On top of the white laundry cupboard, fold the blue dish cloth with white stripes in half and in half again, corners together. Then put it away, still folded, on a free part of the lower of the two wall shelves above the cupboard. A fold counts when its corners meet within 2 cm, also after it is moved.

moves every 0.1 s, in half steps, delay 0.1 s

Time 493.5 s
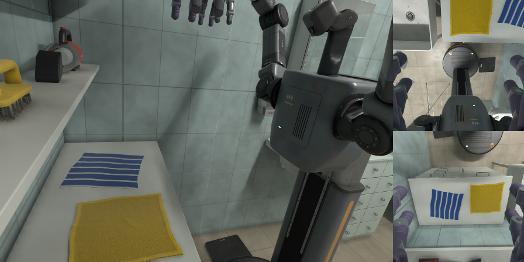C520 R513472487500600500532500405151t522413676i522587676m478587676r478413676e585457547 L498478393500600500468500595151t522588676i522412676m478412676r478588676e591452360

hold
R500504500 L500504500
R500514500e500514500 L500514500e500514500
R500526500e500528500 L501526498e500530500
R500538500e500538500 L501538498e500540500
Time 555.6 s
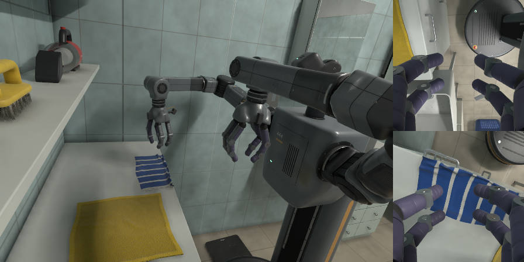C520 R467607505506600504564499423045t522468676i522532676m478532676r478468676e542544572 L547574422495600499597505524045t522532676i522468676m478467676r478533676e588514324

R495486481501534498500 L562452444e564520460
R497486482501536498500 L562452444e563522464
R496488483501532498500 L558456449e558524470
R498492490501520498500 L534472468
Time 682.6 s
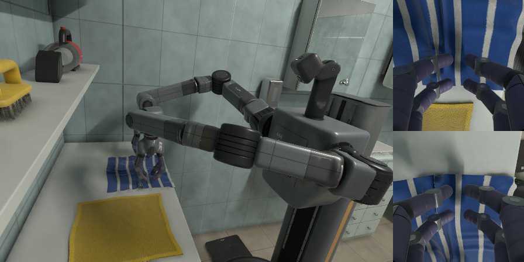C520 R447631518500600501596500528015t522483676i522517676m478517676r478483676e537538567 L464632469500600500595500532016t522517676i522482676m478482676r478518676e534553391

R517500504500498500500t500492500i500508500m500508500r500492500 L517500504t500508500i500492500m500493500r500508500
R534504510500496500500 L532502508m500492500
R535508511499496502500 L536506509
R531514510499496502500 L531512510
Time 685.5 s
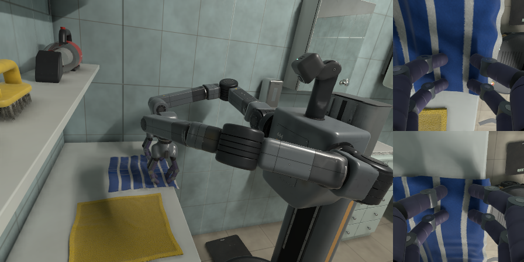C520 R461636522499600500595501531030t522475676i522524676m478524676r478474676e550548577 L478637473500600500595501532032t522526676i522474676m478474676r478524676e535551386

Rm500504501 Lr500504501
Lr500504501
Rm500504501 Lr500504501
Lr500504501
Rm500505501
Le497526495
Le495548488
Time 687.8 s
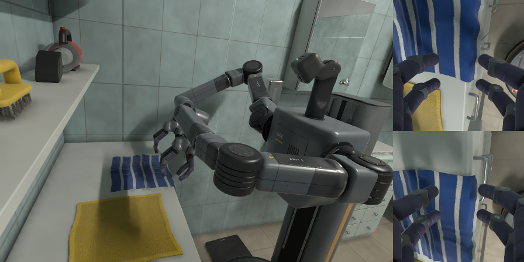C520 R472629526465593488588537530059t522461676i522539676m478539676r478461676e582521574 L489629474465593489588537529058t522538676i522461676m478461676r478539676e534562378

R534508512489500532500 L536506504489500532500
R524524509489500532500 L526522503489500532500
R509546502490500531500 L512546502489500529500
R498562499491500529500 L498562499490500528500e498520537
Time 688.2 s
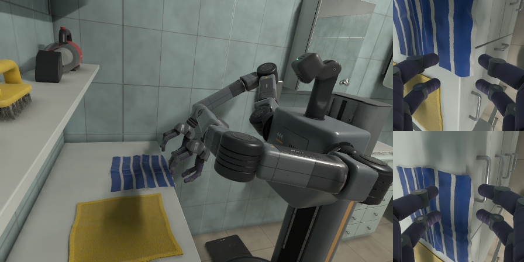C520 R478630528443580480576560525058t522461676i522539676m478539676r478461676e601523573 L496630475442580482575561525058t522538676i522461676m478461676r478539676e534556383

R496568499490500528500 L494566498490500528500e497538541
R497552497492500522500e500560528 L496550499492500522500
R502522501e501530511 L502522501
R504504501 L503504500500500503500
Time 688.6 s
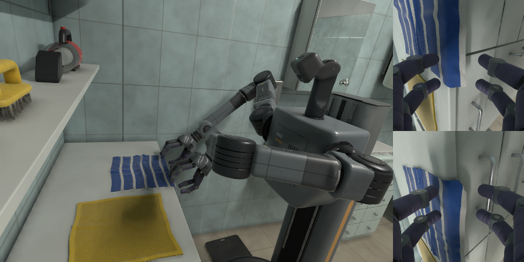C520 R477642527428565475561576521058t522461676i522539676m478539676r478461676e600534579 L495642474428565476562576520058t522538676i522461676m478461676r478539676e534561391

R501498498
R501500498500500500500 L500500497
hold
hold
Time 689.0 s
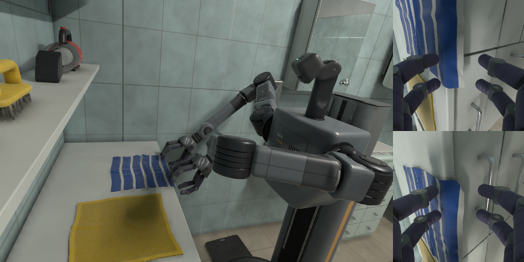C520 R477643527427564475561577521058t522461676i522539676m478539676r478461676e601535579 L495643474427564476560577520058t522538676i522461676m478461676r478539676e534561392

hold
R497508497
R497514497500502500500
R500512500e458464491
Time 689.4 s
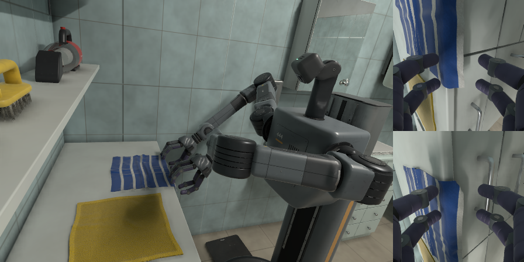C520 R477643528427564475561577520058t522461676i522539676m478539676r478461676e600535579 L495643474427564476561577520058t522538676i522461676m478461676r478539676e534561392

Re478480495
Re496496499
Re502502501
hold
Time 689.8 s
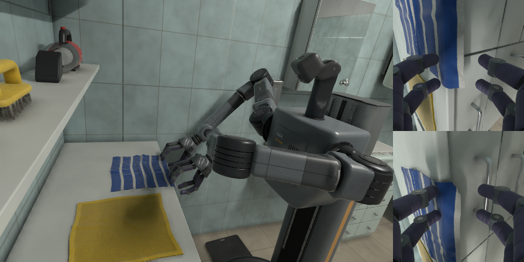C520 R477645527427564476561577520059t522461676i522539676m478539676r478461676e595530578 L495643474427564476561577520058t522538676i522461676m478461676r478539676e534561392

hold
Rt500501500
Rr500501500
hold
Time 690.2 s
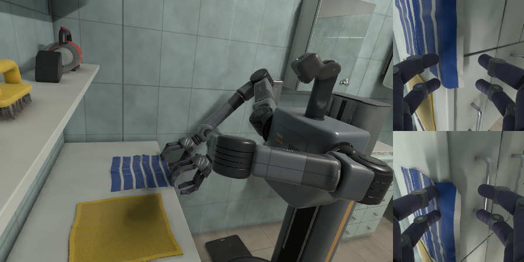C520 R477645527427564476561577520059t522461676i522539676m478539676r478461676e595531578 L495643474427564476561577520058t522538676i522461676m478461676r478539676e534561392

R500502500
Rt501502500
hold
Rr500502500
Rt500502500
hold
R498502499
R494502498r500502499
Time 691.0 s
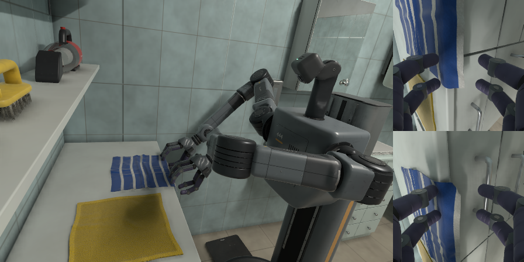C520 R477645527427564476561577520059t523461676i522539676m478539676r478461676e595531578 L495643474427564476561577520058t522538676i522461676m478461676r478539676e534561392

R485502496
R481502495
R479502493t499502500r500501500
R481502495
